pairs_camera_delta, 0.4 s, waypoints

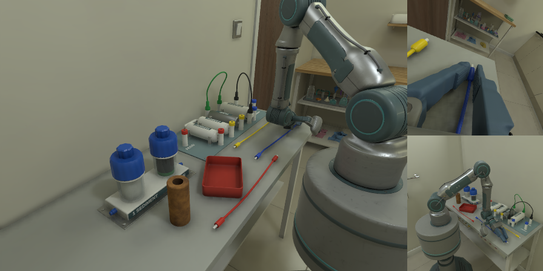R 443 -64 1180, 61 6 79, 78 15 -61, 12. Base. Camera 508, 0 -89 -46

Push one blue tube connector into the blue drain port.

position x=-41 y=-84 z=+8 rotation rx=-14.5 ry=-8.5 rz=+18.6 grip=-12 | base forward=+0 left=+0 turn_left=+0.0
